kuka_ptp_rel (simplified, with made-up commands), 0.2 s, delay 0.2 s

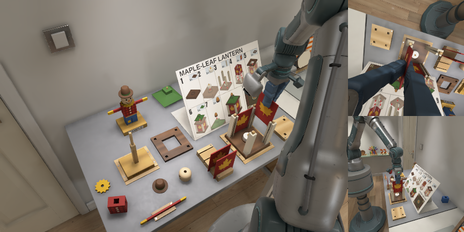R joints 53 35 102 0 44 -46, 366 -438 204, 0 1 -100, 12 99 1, 2. Torso joints 262. Base. Camera 39 240 852, 54 -41 -73, -61 -79 -1

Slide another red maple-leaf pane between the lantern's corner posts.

PTP_REL {A1 -0.01, A2 2.49, A3 0.23, A4 0.03, A5 -2.73, A6 -0.02}
GRIP(0.0)
